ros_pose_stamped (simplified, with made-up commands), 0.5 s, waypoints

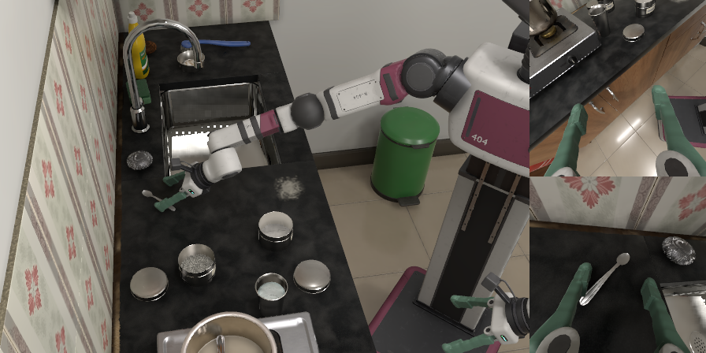R 443 -708 18, 39 -70 -60, -87 -48 0, 79. L 447 79 130, 19 -72 -67, -97 -26 0, 100. Camera 1168 133 1154, -58 -41 -70, -58 81 0
right_pose: {position: {x: 0.4428, y: -0.7077, z: 0.0181}, orientation: {x: 0.770, y: -0.454, z: 0.387, w: 0.227}}
right_gripper: {position: 0.0788}
left_pose: {position: {x: 0.4467, y: 0.0790, z: 0.1304}, orientation: {x: 0.725, y: -0.555, z: 0.323, w: 0.248}}
left_gripper: {position: 0.0998}

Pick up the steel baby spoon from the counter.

right_pose: {position: {x: 0.4430, y: -0.7078, z: 0.0151}, orientation: {x: 0.769, y: -0.454, z: 0.387, w: 0.229}}
right_gripper: {position: 0.0590}
left_pose: {position: {x: 0.4474, y: 0.0780, z: 0.1302}, orientation: {x: 0.726, y: -0.555, z: 0.322, w: 0.248}}
